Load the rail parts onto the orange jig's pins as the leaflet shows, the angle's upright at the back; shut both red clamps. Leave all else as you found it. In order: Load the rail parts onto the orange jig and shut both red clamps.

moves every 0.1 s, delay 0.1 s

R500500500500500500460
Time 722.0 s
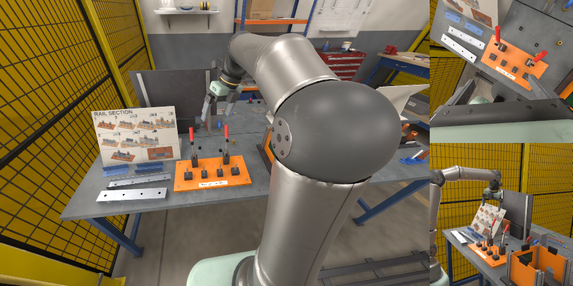C542 R504574372470595503574521564110e529521280

R491506502503499502460
R478516505507497505460
R467525506511495507485
R461530506513494509500
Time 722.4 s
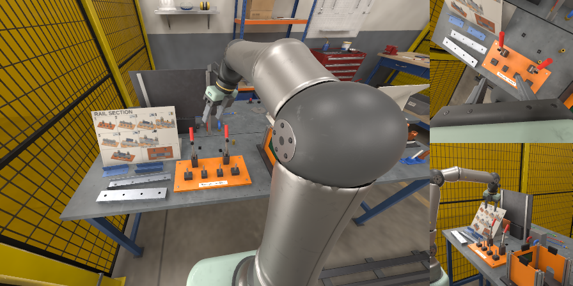C542 R495581374464593511570519569055e529521278

R458530503513494510500
R456530502513493510500
R456529500512491510500
R455529498511489509500
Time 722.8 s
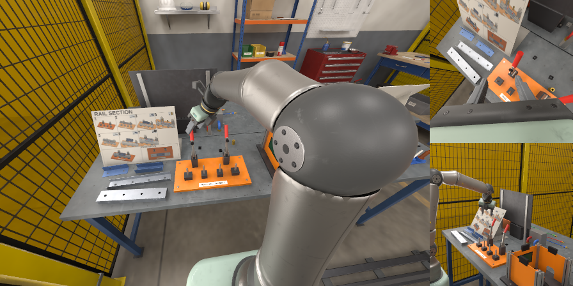C542 R476594375449583523559515580055e528521277

R455529496510488508500
R455529494508486506500
R456529493507485505500
R457531492506485504500
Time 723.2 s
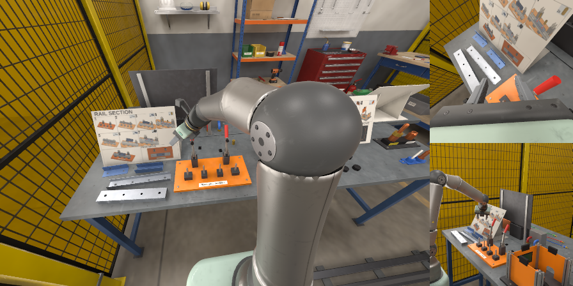C542 R456607372437575521540508591055e522523285

R459532491504486503500
R460533491503486502500
R461534491503485502500
R462535490503486501500
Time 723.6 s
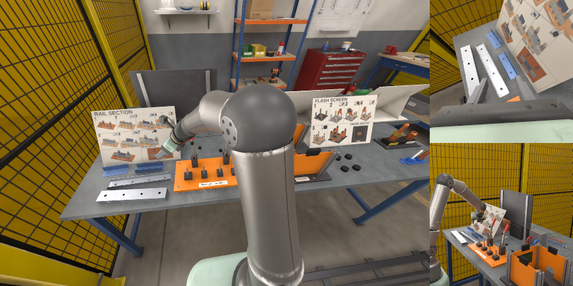C542 R438622369431572510518504598055e514529297

R463536490502486501500
R464537490501486501500
R465538492501487501500
R465538490502488501500
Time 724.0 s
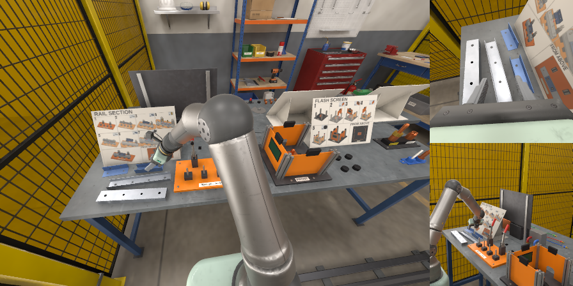C542 R421639365430571496497502600055e504540310

R469535491502490501500
R476531494501492500500
R485520496500495500500
R494508498
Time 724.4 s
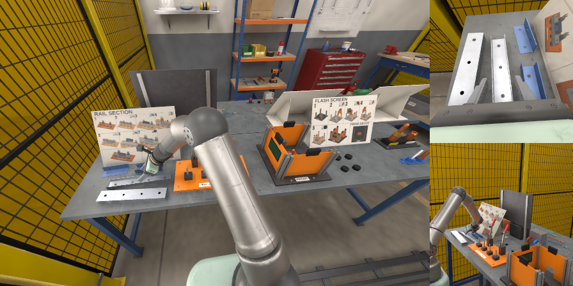C542 R410652362430571488484500599055e496550318

hold
hold
R499501500
R496507500e494504501
R492514499e491509504
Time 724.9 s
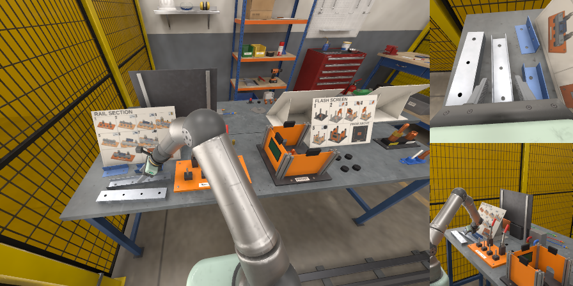C542 R410653362430571489484500599055e495551319

R491517499e493511506
R493515499e494510506
R496509499
hold
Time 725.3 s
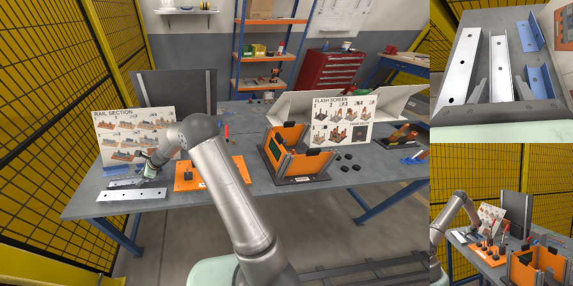C542 R406660361430571488484500599055e492555321

hold
R501500500500500500483
hold
R500500500
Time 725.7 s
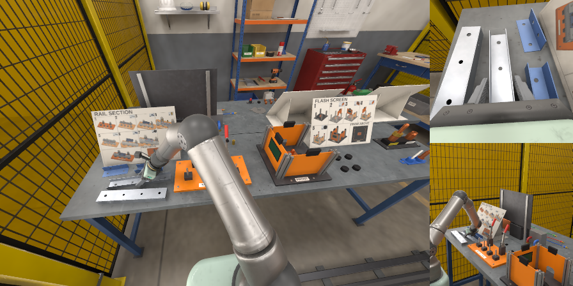C542 R406660361430571488484500599045e492555321

hold
hold
R500500500500500500490
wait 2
R502485500
R506469499
R515459497
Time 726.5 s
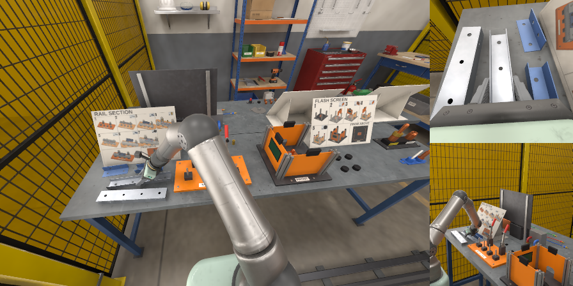C542 R407655361430571488484500599046e494551318

R526457496
R535458496500501501500
R540463495
R544470496500501500500
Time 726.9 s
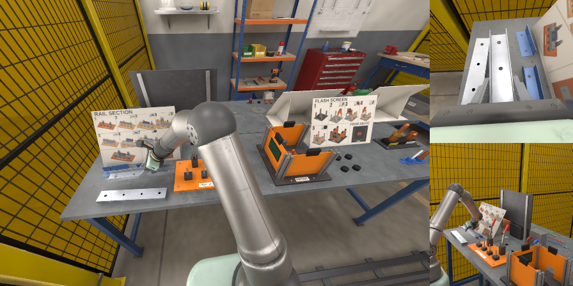C542 R417640359430571489485500599046e502541311

R546475498500502500500
R542483500500502500500
R535491502
R521497502
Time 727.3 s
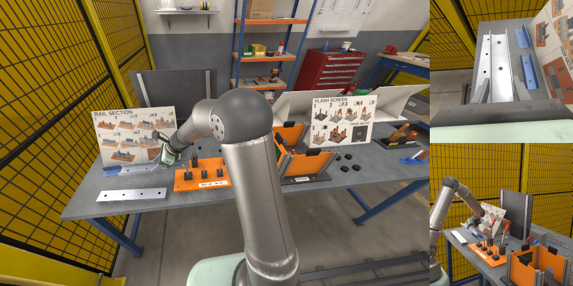C542 R438629358430571491488500599046e515531301

hold
hold
hold
B500499500
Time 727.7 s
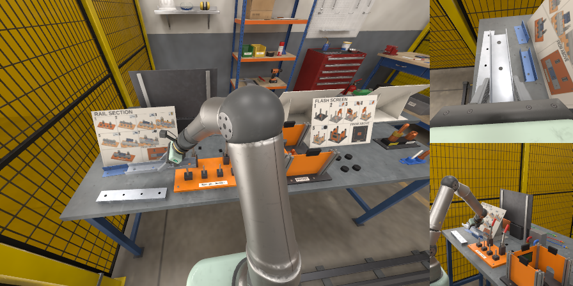C542 R442628358430571491487500599046e516530301

B500491500
B500477500
R503498501500501501500 B499463500
B499452500
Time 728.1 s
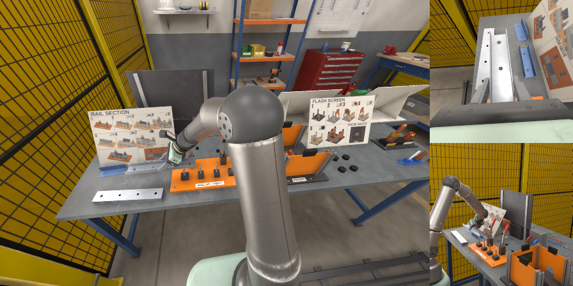C542 R442628358430571492488500599046e516530300

B499446500
B499446500
B499453500
R499500500 B499464500
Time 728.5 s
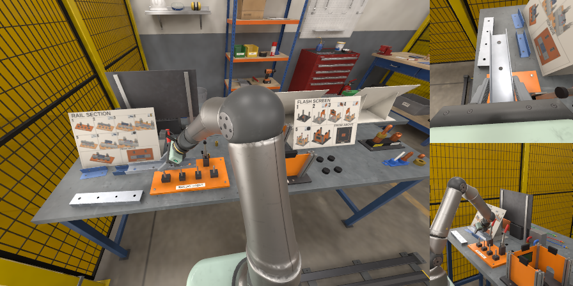C542 R442628358429570492488500599046e516530300

B500478500
hold
hold
hold
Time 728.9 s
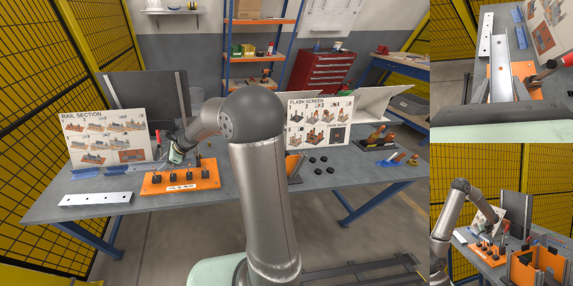C542 R442628358430570492488500599046e516530301

hold
hold
R511500502
R524500505
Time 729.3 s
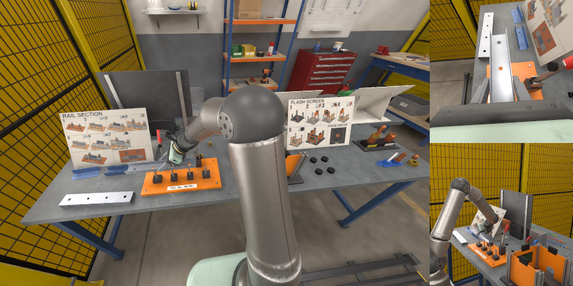C542 R444628359430571492488500599046e517530300

R533501508500501500500
R534505508
R529507507
R520507506
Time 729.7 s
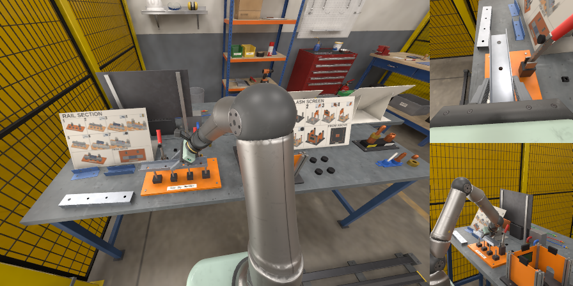C542 R456630362430571492489500599046e520530301

R510504503
hold
hold
hold
hold
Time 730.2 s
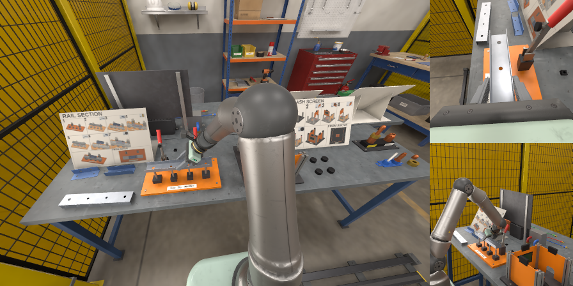C542 R460632363430571492489500599046e521530302

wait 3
R499504500499500500500
R498510500
R498512500499500500500
R500512499
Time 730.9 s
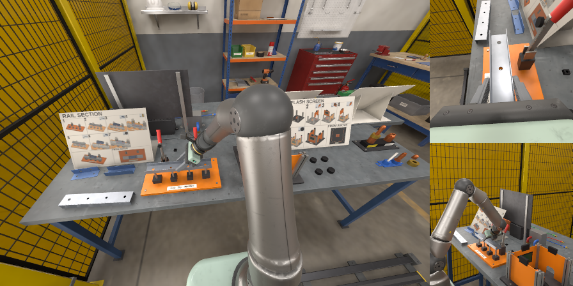C542 R459635363430571492489501599046e521531304

R501517500
R500522500
R500523500
R500522500
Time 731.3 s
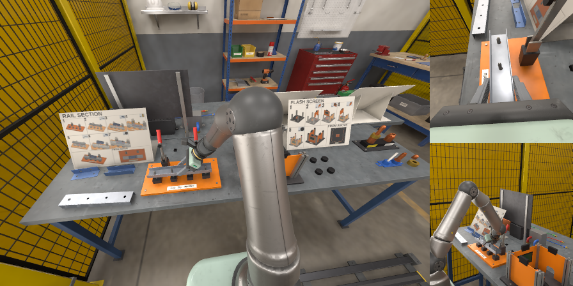C542 R459645363430571491489501599046e519535311

R500517500
R500510500
hold
hold
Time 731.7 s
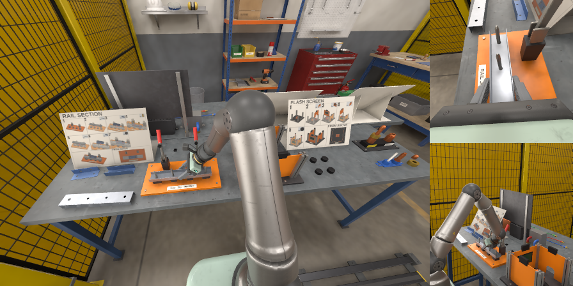C542 R459650363430571492489501599046e519538314

R500501500500500500510
hold
hold
hold
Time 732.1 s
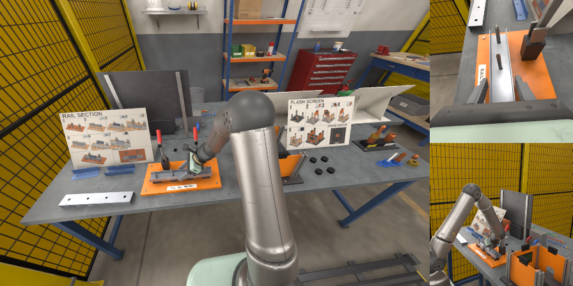C542 R459650363430571492489501599056e519538314

hold
hold
R500489500
R498478499
R489474496
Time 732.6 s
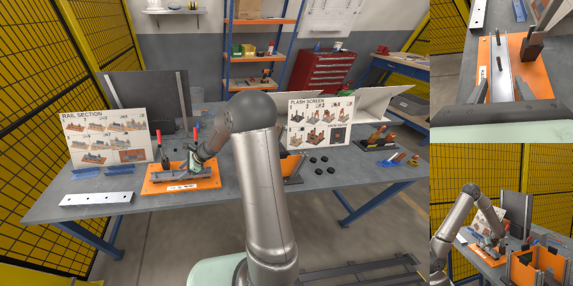C542 R459645363430571492489501599056e519536311

R477474495
R466473493
R458473491
R453475491500501500500
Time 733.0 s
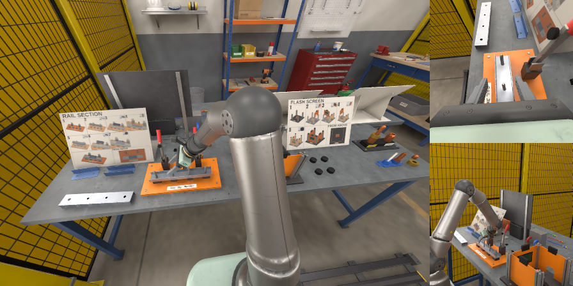C542 R445633360430571492489501599056e516532304

R451479493
R449485496500500499500
R447492498500500498500
R447500500501500498500
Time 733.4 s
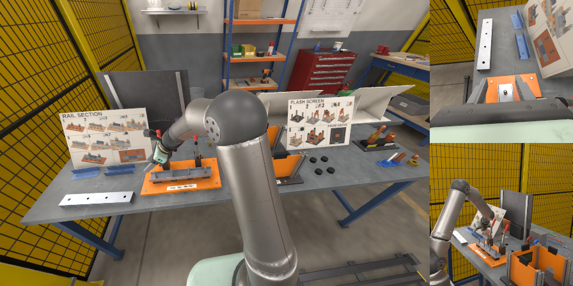C542 R422626358431572492489501599056e507534303

R448506503501500498500
R448512508501500498500
R450517511501500498500
R454522516501500498500
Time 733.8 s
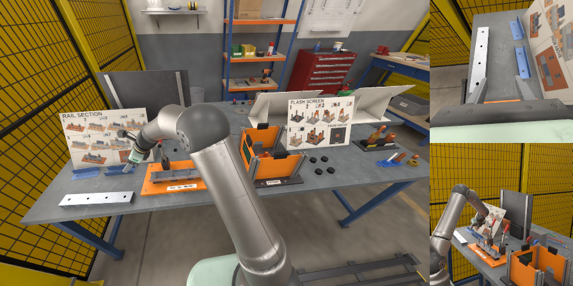C542 R401630360434574492489501599056e497540307

R457526520501500498500
R462529524
R467531527
R476529525
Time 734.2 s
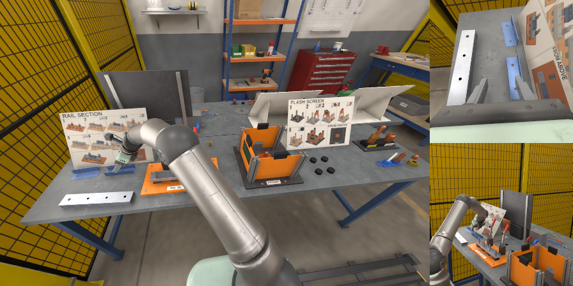C542 R381643371436576492489501599056e478563317

R484525521501500500500
R492514512
hold
R500500501
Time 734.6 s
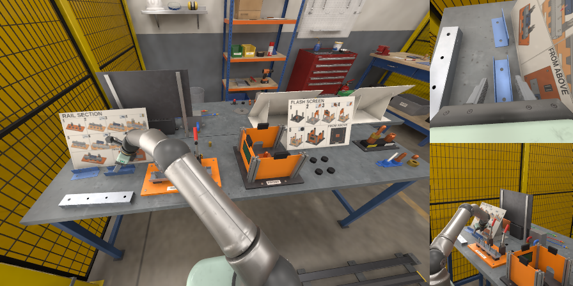C542 R377650376436577492488500599056e474573320

hold
R500502501
R498505501
R496511501
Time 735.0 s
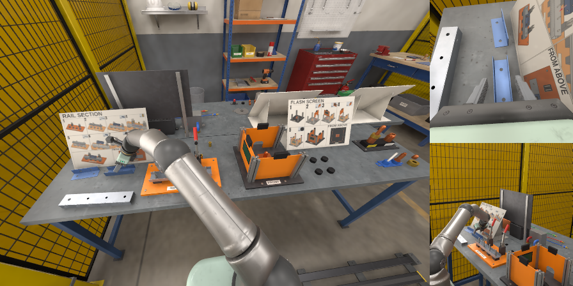C542 R376651377436576493489500599056e473573321

R495513500
R495510499
R497506499
R499502500
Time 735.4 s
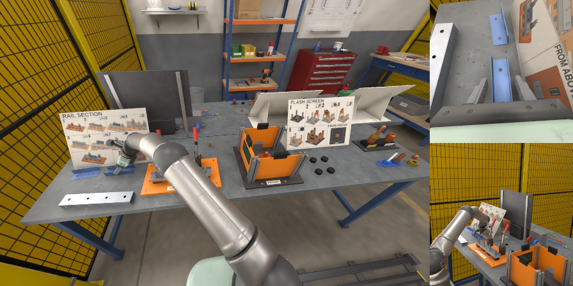C542 R374656376436576493489500599056e472577321

hold
R500500500499499500476
hold
R500500500500500500500
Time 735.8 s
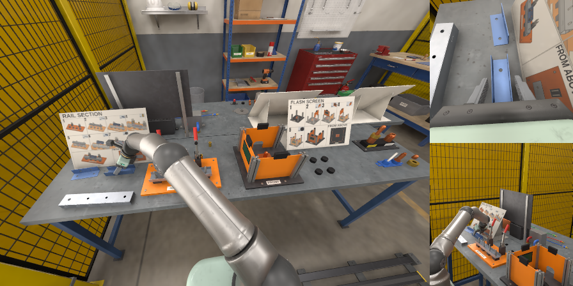C542 R374656376436576491488501599039e472578322

hold
hold
hold
R503489500500500500490
R507477498
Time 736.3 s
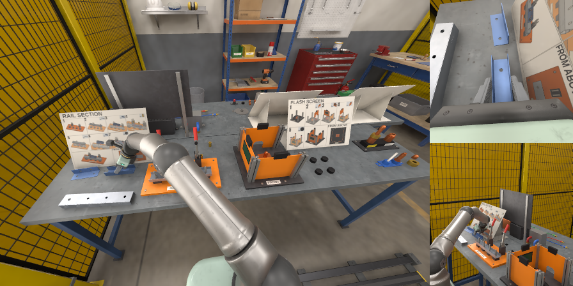C542 R374656376436576492488501599039e472577321

R517467494
R526465489e519457484
R533465486
R536468485500500499500
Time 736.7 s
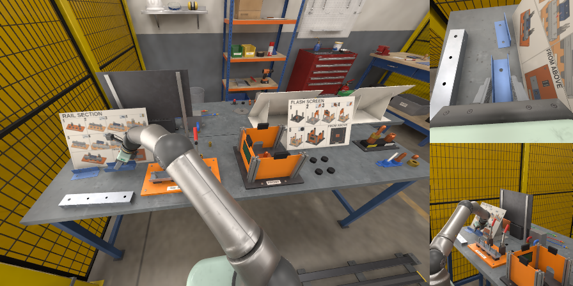C542 R381643374436576492488500599039e477565318

R539470486
R540472485
R542476485
R544480485
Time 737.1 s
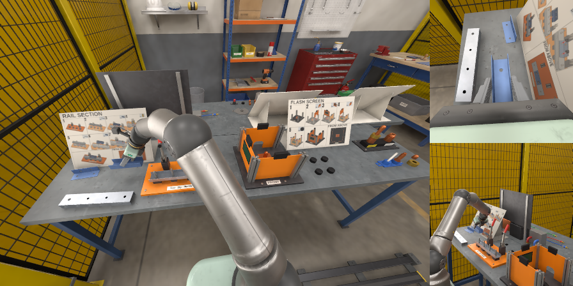C542 R398630367436577493489500599039e490547310

R547485488
R548490491
R549496495
R550499498
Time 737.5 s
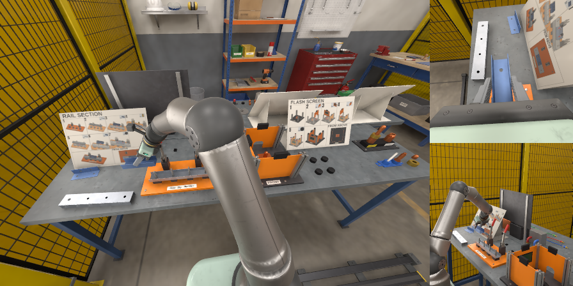C542 R421623361436577493489500599039e506533301

R551502501
R551503502500500500500
R550505504
R548506504
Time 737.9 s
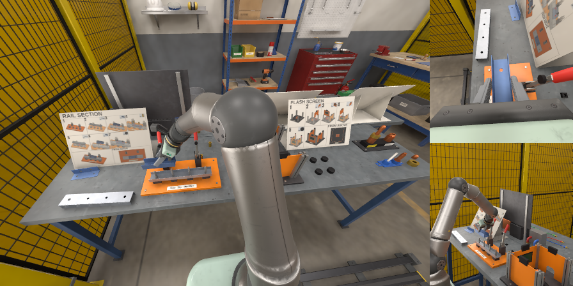C542 R444624361436577493489500599039e516529298

R539508504
R528508503
R514506502
R504502500
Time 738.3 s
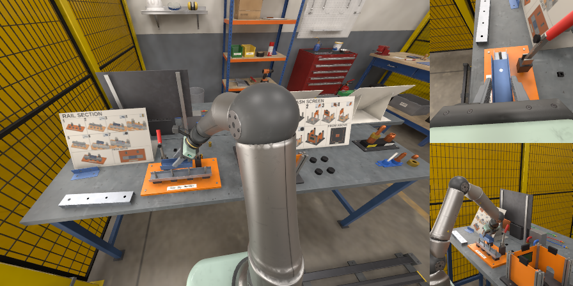C542 R459628363436577493489500599039e520529298

hold
R500499500
R500500500
R500505500499501500500
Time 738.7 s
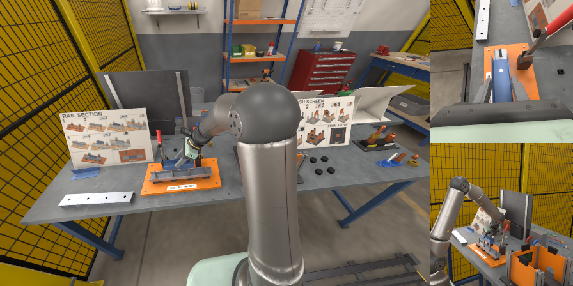C542 R459628363436577493489500599039e520528298

R499510500498500499500
R499512500
R500513500500500500500
R501516500
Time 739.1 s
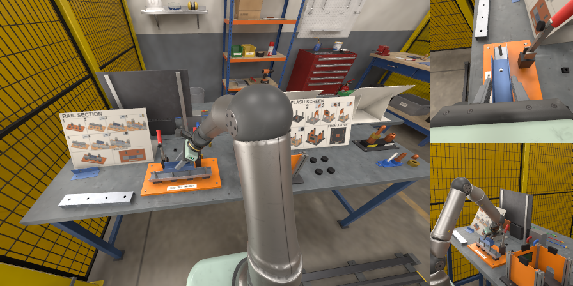C542 R459633363437577492489502599039e519530302

R500522500
R500524500
R500522500
R500516500
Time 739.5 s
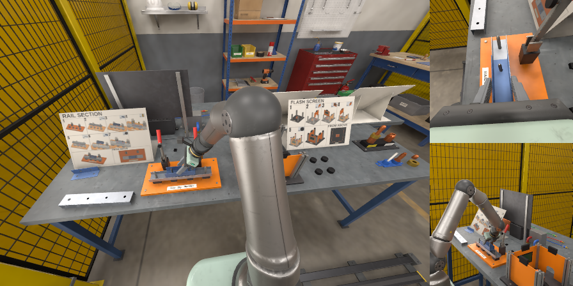C542 R459643363437577492489502599039e517534307

R500510500
R500504500
hold
hold
R500502500500500499510
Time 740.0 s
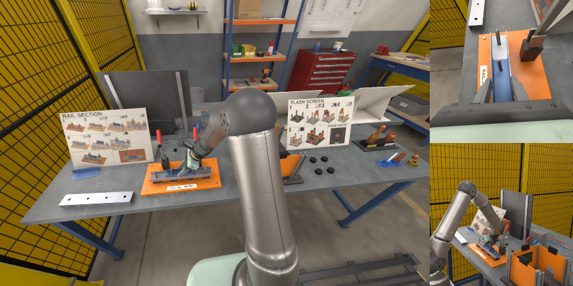C542 R459645363436577492489501599039e517535309

hold
hold
hold
hold
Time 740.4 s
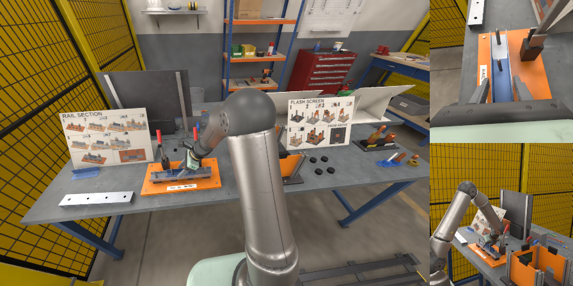C542 R459646363437577492489501599049e517535309

hold
R500492500500501501500
R500484500
R503482500500503502500
R505485501499506503500
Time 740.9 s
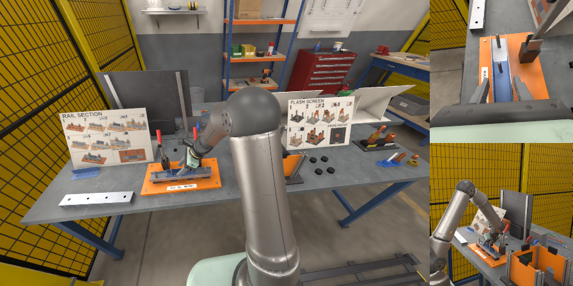C542 R459641363436576493490501600049e518533307

R511484502499507504500
R515484503500507504500
R518485504500508504500
R520486505500508503477
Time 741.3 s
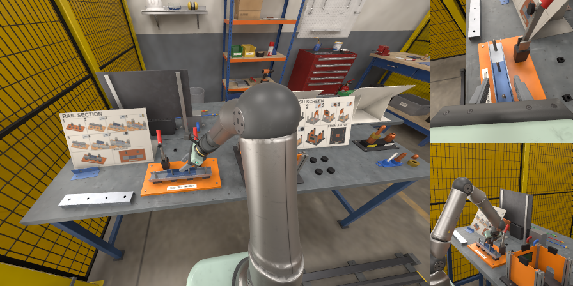C542 R466634364431572501503502600049e523529300

R522489507500507503500
R523492509501507503500
R523495511501507502500
R522497512501507502500
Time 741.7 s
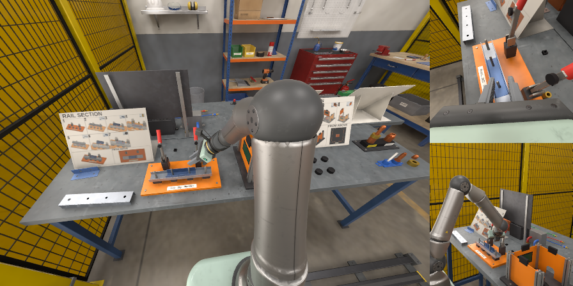C542 R476630368428569510514501599026e527527297

R521501515500507502500
R520503516500507502500
R519504518501507501500
R518506519501507501500
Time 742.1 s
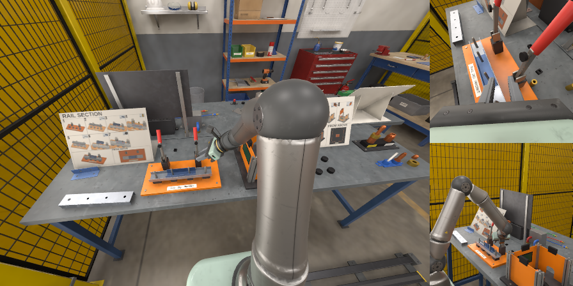C542 R485630375428567518525500597026e530528299

R516509520500507501500
R514510520500507500500e498507513
R510510520501507500500
R506511519501507501500
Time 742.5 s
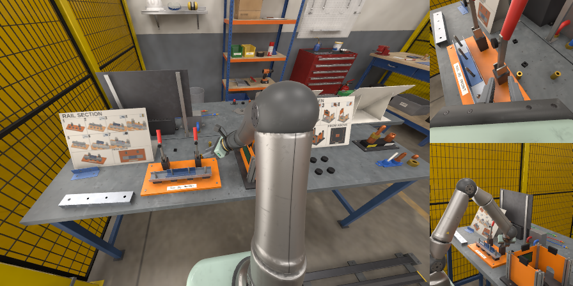C542 R491634384430566526535500594026e530531305

R503512518501508501500
R499511517501507500500
R494512517500507500500
R491514517500508501500
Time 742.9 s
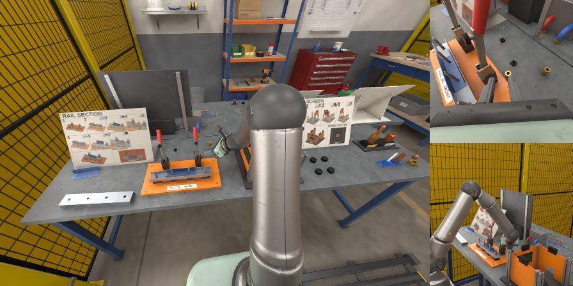C542 R491640392432565534545500589026e529534311

R488516515501507501500
R487516513501506500500
R487515511500504500500
R490514507500503500500
